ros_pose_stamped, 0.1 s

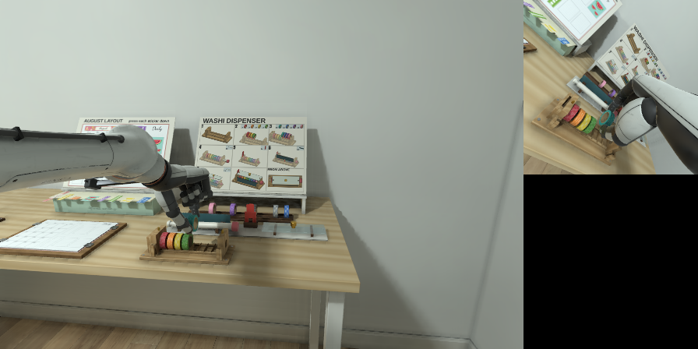R 604 7 877, 29 -17 -94, 96 7 28, 22, tips 22 37 177, 21 95 178, 9 64 89, -14 60 80, -31 59 72. Base. Camera -17 -298 1169, 95 18 -25, 18 -98 -1
pose: {position: {x: 0.6045, y: 0.0074, z: 0.8774}, orientation: {x: 0.681, y: 0.712, z: 0.041, w: 0.166}}
gripper: {position: 0.0216}
thumb: {thumb_x: 0.0216, thumb_y: 0.0367, thumb_z: 0.1766}
index: {index_x: 0.0212, index_y: 0.0953, index_z: 0.1780}
middle: {middle_x: 0.0093, middle_y: 0.0639, middle_z: 0.0895}
ring: {ring_x: -0.0140, ring_y: 0.0602, ring_z: 0.0798}
little: {little_x: -0.0310, little_y: 0.0591, little_z: 0.0722}
base: {forward: 0.0000, left: 0.0000, turn_left: 0.000}

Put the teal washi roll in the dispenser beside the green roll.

pose: {position: {x: 0.5999, y: 0.0047, z: 0.8759}, orientation: {x: 0.682, y: 0.713, z: 0.034, w: 0.161}}
gripper: {position: 0.0065}
thumb: {thumb_x: 0.0226, thumb_y: 0.0518, thumb_z: 0.1734}
index: {index_x: 0.0229, index_y: 0.0811, index_z: 0.1750}
middle: {middle_x: 0.0093, middle_y: 0.0640, middle_z: 0.0895}
ring: {ring_x: -0.0142, ring_y: 0.0605, ring_z: 0.0796}
little: {little_x: -0.0305, little_y: 0.0591, little_z: 0.0721}
base: {forward: 0.0002, left: 0.0001, turn_left: 0.000}
